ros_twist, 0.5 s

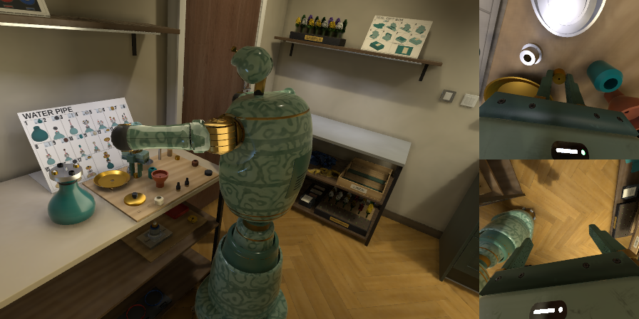R 192 -568 175, 0 0 -100, 0 -100 0, 110. L 556 198 30, 0 0 -100, -94 -34 0, 25. Base. Camera -384 918 716, 44 -78 -44, -83 -54 13

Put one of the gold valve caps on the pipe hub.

right_twist: {linear: {x: 0.000, y: 0.000, z: 0.000}, angular: {x: 0.00, y: 0.00, z: 0.00}}
right_gripper: {position: 0.110}
left_twist: {linear: {x: -0.002, y: 0.021, z: 0.061}, angular: {x: 0.00, y: 0.01, z: 0.23}}
left_gripper: {position: 0.000}
cmd_vel: {linear: {x: 0.000, y: 0.000}, angular: {z: 0.000}}
